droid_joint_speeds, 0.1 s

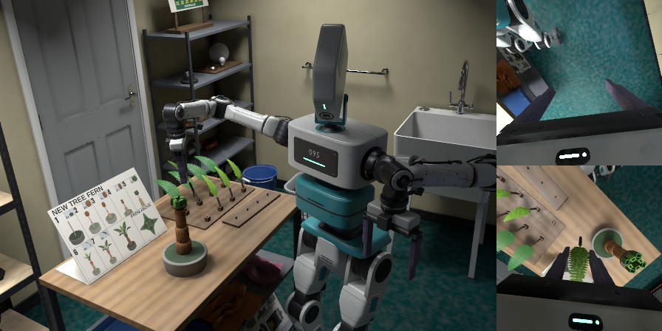R joints 123 68 -107 93 105 -104 63, 428 -407 294, -5 2 -100, 61 79 -1, 48. L joints 25 106 -8 119 111 -98 26, 308 429 288, 0 0 -100, 0 100 0, 128. Torso joints 390. Base. Camera 1244 1037 1069, -56 -72 -41, -78 63 -4

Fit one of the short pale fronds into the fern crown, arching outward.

[-0.04, -0.83, 0.25, -0.81, 0.15, -0.21, -0.83, 0.71, 0.03, 0.01, -0.03, 0.01, 0.00, 0.00, 0.00, 0.00, 0.000, 0.000, 0.000, 0.00]
